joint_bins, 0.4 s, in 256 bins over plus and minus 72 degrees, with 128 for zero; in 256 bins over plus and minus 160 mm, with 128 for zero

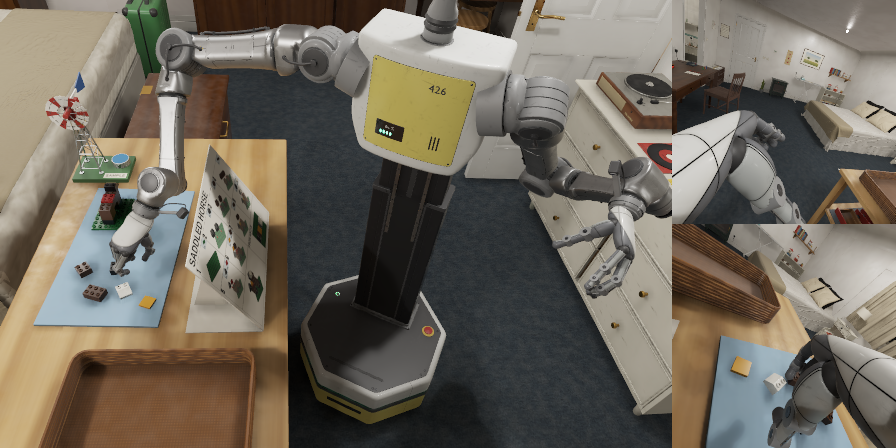R joints 7 81 -57 99 -9 -25 100, 495 -553 69, 9 -7 -99, 99 -14 10, 26, tips 15 21 122, 17 80 123, 7 47 80, -11 43 71. L joints -37 13 65 137 -87 76 -157, 248 405 359, 50 -63 -59, -81 -59 -6, 104, tips 9 10 133, 25 -112 135, 6 -113 135, -11 -113 131. Torso joints 862. Camera 1012 177 1066, -65 -24 -72, -41 91 7

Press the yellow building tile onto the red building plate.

160 121 98 119 154 144 98 66 128 128 128 128 128 128 128 128 128 128 128 128 128 128 128 128 128 128 128 255 128 128 128 128 128 128 128 128 128 128 128 128 128
